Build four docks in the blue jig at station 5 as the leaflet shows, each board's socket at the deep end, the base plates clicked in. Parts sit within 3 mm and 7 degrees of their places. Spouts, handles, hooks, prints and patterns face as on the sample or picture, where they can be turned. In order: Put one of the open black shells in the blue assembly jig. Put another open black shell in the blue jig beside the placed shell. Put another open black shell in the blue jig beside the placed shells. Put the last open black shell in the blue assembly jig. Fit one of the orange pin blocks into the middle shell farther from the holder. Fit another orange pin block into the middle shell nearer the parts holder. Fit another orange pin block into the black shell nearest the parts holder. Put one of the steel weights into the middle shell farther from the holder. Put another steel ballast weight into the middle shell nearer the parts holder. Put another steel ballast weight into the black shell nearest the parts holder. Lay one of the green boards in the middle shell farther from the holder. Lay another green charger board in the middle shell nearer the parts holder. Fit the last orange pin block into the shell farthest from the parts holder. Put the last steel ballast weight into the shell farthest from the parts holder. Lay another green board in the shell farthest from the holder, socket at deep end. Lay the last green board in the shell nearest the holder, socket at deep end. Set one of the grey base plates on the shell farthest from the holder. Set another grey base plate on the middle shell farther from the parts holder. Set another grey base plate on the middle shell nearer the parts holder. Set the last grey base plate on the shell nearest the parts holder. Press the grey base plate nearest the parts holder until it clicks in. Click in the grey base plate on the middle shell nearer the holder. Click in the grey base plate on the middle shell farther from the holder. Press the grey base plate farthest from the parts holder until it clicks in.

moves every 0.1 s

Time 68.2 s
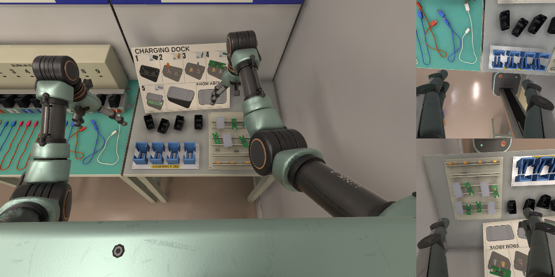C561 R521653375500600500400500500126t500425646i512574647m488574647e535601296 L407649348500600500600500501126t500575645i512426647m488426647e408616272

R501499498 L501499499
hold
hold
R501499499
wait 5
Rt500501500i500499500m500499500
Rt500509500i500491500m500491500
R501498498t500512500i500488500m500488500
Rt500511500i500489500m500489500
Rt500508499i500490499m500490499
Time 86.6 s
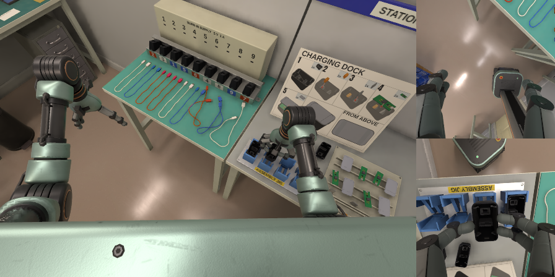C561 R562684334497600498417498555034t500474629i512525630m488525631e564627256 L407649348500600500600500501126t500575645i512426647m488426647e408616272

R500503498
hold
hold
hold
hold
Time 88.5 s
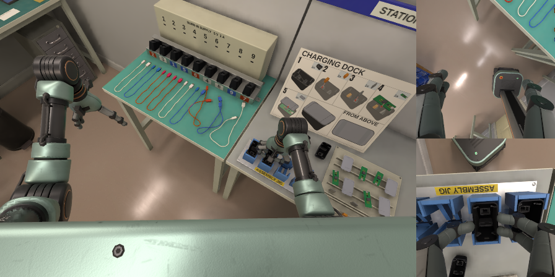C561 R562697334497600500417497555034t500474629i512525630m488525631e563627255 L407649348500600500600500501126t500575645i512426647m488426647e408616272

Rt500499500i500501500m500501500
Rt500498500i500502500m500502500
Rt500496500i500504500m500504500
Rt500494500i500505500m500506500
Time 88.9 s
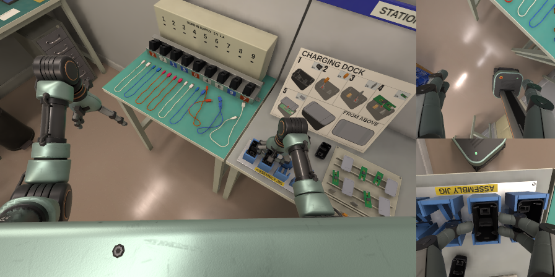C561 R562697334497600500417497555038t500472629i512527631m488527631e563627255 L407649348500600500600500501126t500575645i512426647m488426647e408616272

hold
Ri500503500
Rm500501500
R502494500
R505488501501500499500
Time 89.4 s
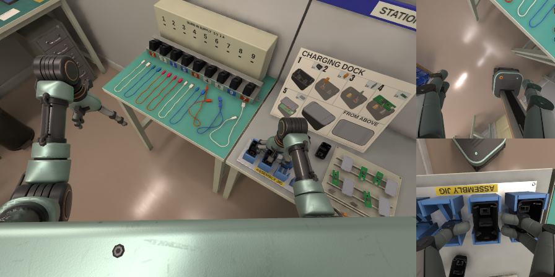C561 R562696334497600500417497555047t500467629i512531631m488532631e563627255 L407649348500600500600500501126t500575645i512426647m488426647e408616272

R515485507502502498500
R526487513504504496500
R536490520507506493500
R541495522510508490500
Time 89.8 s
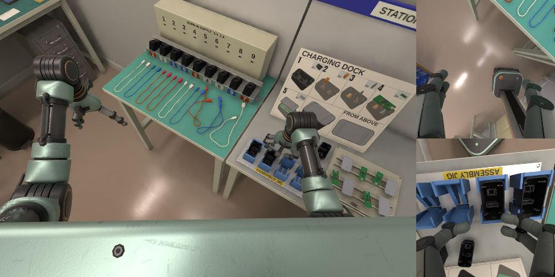C561 R572691339503600505419499559047t500467629i512531631m488532631e568626257 L407649348500600500600500501126t500575645i512426647m488426647e408616272

R543497523511510489500
R542499521512510489500
R542500522512509490500
R543503523512508491500
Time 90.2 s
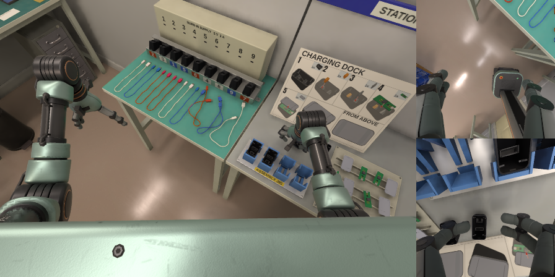C561 R590691349519596519428500570047t500467629i512531631m488532631e574625258 L407649348500600500600500501126t500575645i512426647m488426647e408616272

R538507521510506493500
R530511516507504495500
R519512510
R509511503501501499500
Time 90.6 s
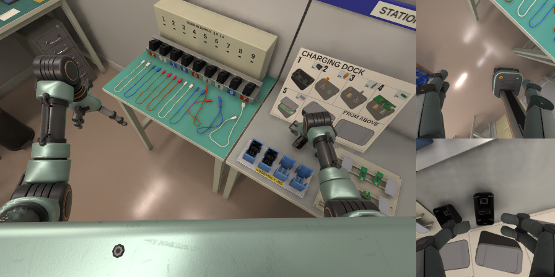C561 R602695356527592527433498574047t500467629i512531631m488532631e577622263 L406649348500600500600500501126t500575645i512426647m488426647e408616272

R502507500
hold
hold
hold
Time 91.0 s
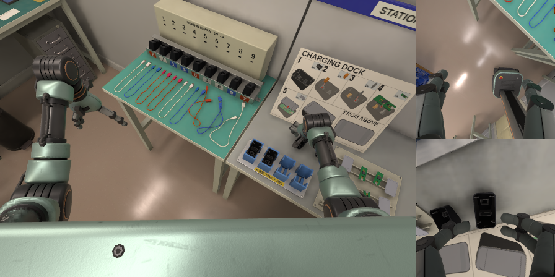C561 R603697357528592527433498574047t500467629i512531631m488532631e577622264 L407649348500600500600500501126t500575645i512426647m488426647e408616272

hold
R500503499
R499507499
R499511499
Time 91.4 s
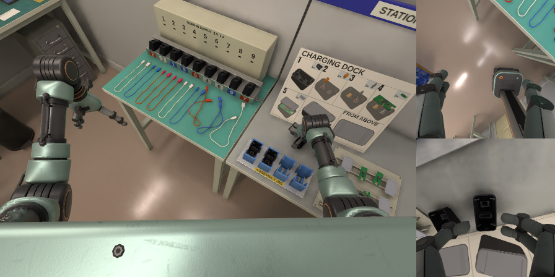C561 R603699356528592527433498574047t500467629i512531631m488532631e577622265 L406649348500600500600500501126t500575645i512426647m488426647e408616272

R499512499
R499511499
R500508499
R500504499
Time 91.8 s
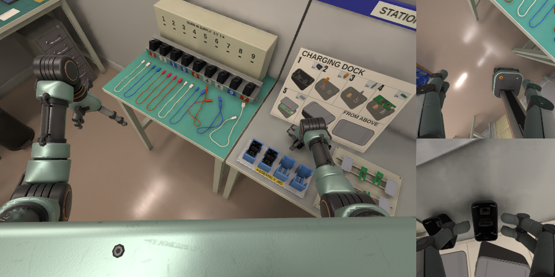C561 R603704356528592527433498574047t500467629i512531631m488532631e576622266 L407649348500600500600500501126t500575645i512426647m488426647e408616272

hold
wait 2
Rt500505500i500494500m500494500
Rt500511500i500488500m500488500
Rt500511500i500488500m500488500
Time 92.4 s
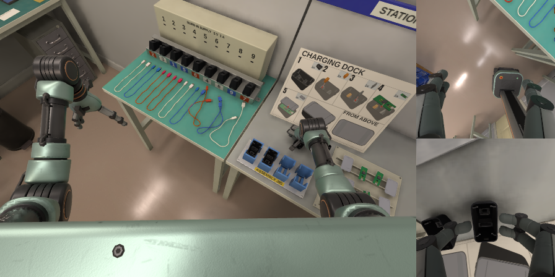C561 R603704357528592527433498574038t500472630i512527631m488527631e576622267 L407649348500600500600500501126t500575645i512426647m488426647e408616272

Rt500502500i500500499m500500499
Rt500502499i500501499m500501499
Rt500502498
R500497499t500503499i500499500m500498500
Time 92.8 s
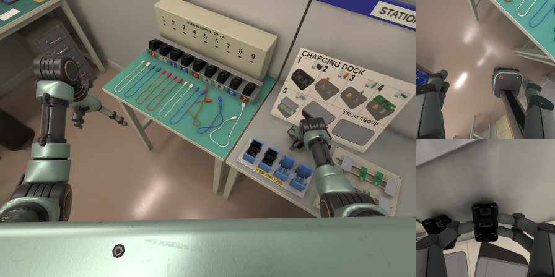C561 R603704357528592527433498574034t500474630i512526630m488526630e576622267 L407649348500600500600500501126t500575645i512426647m488426647e408616272

R500489499
R498479497i500498499
R494469490499499501500m500498499
R488464482496497503500
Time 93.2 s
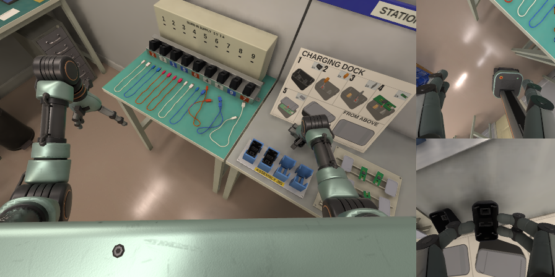C561 R602697355527592527433498574034t500474630i512526631m488526631e577623262 L407649348500600500600500501126t500575645i512426647m488426647e408616272

R481466473492495506500
R476473467489493508500
R474483465487491510500
R474489465487490511500
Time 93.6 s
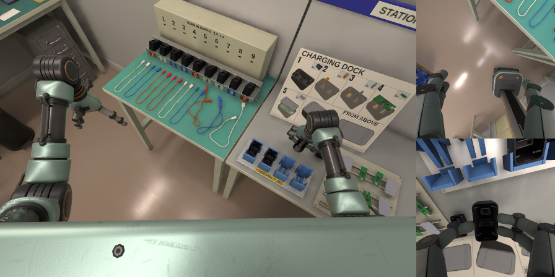C561 R592686343516597516426500567034t500474630i512526630m488525631e580624254 L406649348500600500600500501126t500575645i512426647m488426647e408616272

R473492464487490511500
R473494464488491511500
R475497466490493509500
R479499471493495507500
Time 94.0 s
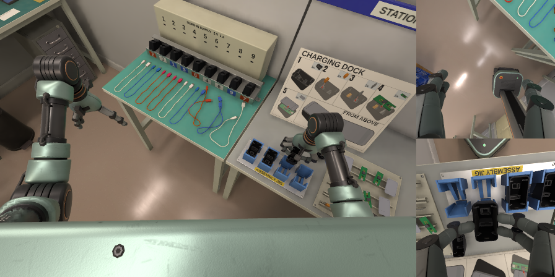C561 R582683330502600503419499558034t500474630i512526630m488525631e581625248 L406649348500600500600500501126t500575645i512426647m488426647e408616272

R486503481
R493505491
R498504497499500501500
R500501499
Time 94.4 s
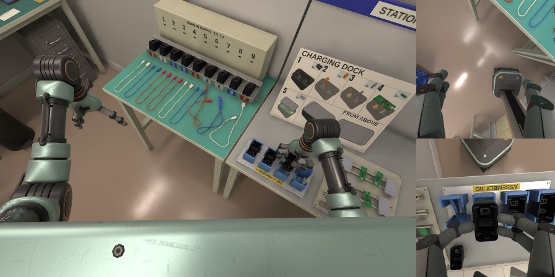C561 R577685324497600498417498556034t500474630i512526630m488525631e580625245 L407649348500600500600500501126t500575645i512426647m488426647e408616272

hold
hold
hold
R500501499
R501509499501499499500
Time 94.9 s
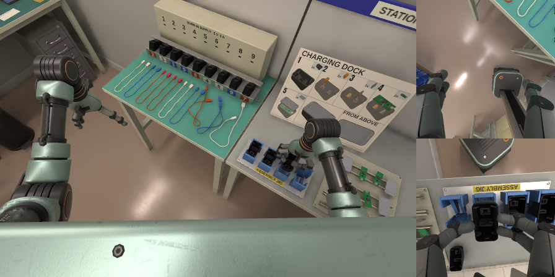C561 R577685324496600498417498556034t500474630i512526630m488525631e580625245 L407649348500600500600500501126t500575645i512426647m488426647e408616272

R501517499502499499500
R501522498
R500522498
R500517499
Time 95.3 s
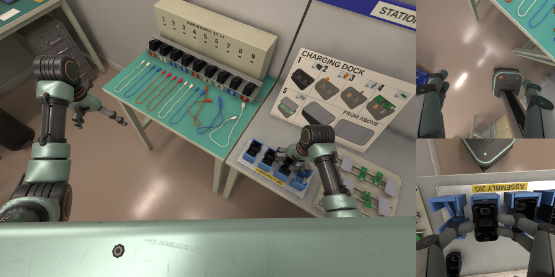C561 R577693324497600499417498555034t500474630i512526630m488525631e578626245 L407649348500600500600500501126t500575645i512426647m488426647e408616272

R500511499
hold
R500501499
hold
hold
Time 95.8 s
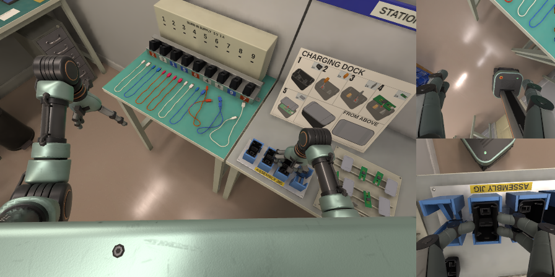C561 R577697324497600499417498555034t500474630i512526630m488525631e577626245 L407649348500600500600500501126t500575645i512426647m488426647e408616272

hold
Rt500501500i500499500m500499500
Rt500499500i500501500m500501500
Rt500498500i500502500m500502500
Rt500496500i500504500m500504500
Rt500494500i500505500m500506500
hold
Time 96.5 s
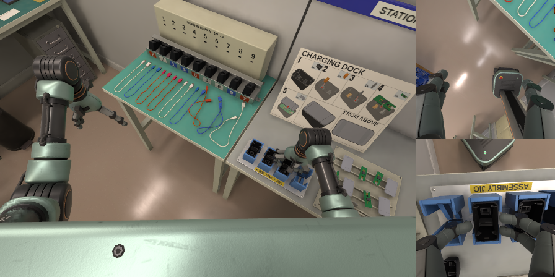C561 R577697324497600499417498555043t500469630i512530631m488530631e577626245 L407649348500600500600500501126t500575645i512426647m488426647e408616272

hold
Rm500501500
R502494500i500501500
R505487501
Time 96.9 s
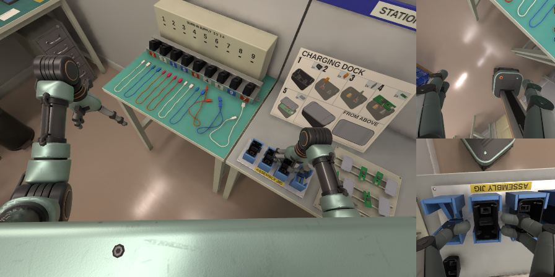C561 R578695324497600500417498555047t500467630i512531631m488532631e577626245 L407649348500600500600500501126t500575645i512426647m488426647e408616272

R516484506502500499500
R530486512505500497500
R540491517509500495500
R547495520512500492500
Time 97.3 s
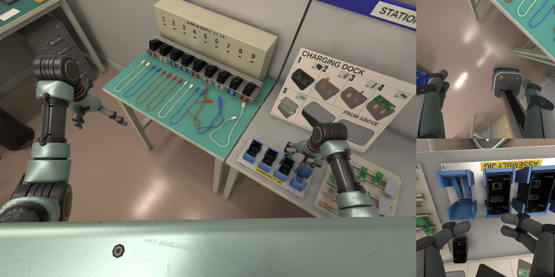C561 R591691330503600508416498555047t500467630i512532631m488532631e585623246 L407649348500600500600500501126t500575645i512426647m488426647e408616272

R549498520513500491500
R549499520513500491500
R549500520513500491500
R548502520513501492500
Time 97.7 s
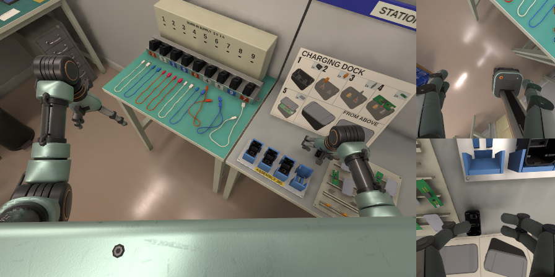C561 R611691339515596526416498555047t500467630i512532631m488532631e594619246 L406649348500600500600500501126t500575645i512426647m488426647e408616272

R542506517510500494500
R533511514507500495500
R521513509
R509512503
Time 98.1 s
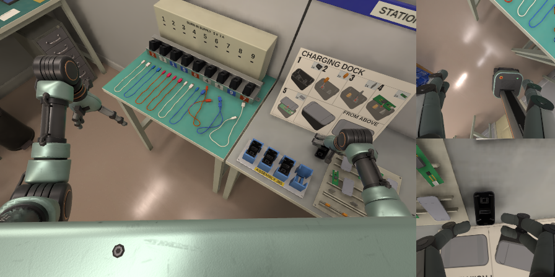C561 R623695344520592533416498555047t500467630i512532631m488532631e596617250 L406649348500600500600500501126t500575645i512426647m488426647e408616272

R502506500
R499502499
hold
hold
hold
